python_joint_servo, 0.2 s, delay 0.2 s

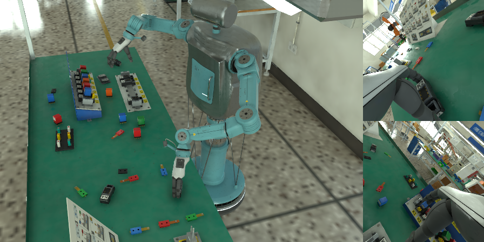R joints 67 75 -42 130 67 -86 49, 442 -319 1075, -1 -1 -100, 100 0 -1, 96, tips 15 -12 123, 21 104 124, 4 105 125. L joints 68 54 -88 93 33 -76 104, 529 390 816, 0 0 -100, -63 -78 0, 96, tips 15 11 123, 21 -105 124, 4 -105 125. Torso joints 311. Base. Camera 1155 1329 1993, -45 -67 -59, -84 54 3
right.servo_j([1.162, 1.305, -0.735, 2.276, 1.174, -1.496, 0.859])
right.gripper.move(0.096)
right.move_thumb(0.015, -0.012, 0.123)
right.move_index(0.021, 0.104, 0.124)
right.move_middle(0.004, 0.105, 0.125)
left.servo_j([1.190, 0.948, -1.531, 1.621, 0.572, -1.322, 1.820])
left.gripper.move(0.096)
left.move_thumb(0.015, 0.011, 0.123)
left.move_index(0.021, -0.105, 0.124)
left.move_middle(0.004, -0.105, 0.125)
torso.move(0.311)
base.move(0.000, 0.000, 0.000)

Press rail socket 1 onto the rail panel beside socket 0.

right.move_index(0.021, 0.105, 0.124)
left.servo_j([1.186, 0.951, -1.526, 1.620, 0.582, -1.316, 1.823])
left.gripper.move(0.083)
left.move_thumb(0.015, 0.002, 0.124)
left.move_index(0.021, -0.097, 0.126)
left.move_middle(0.004, -0.096, 0.125)
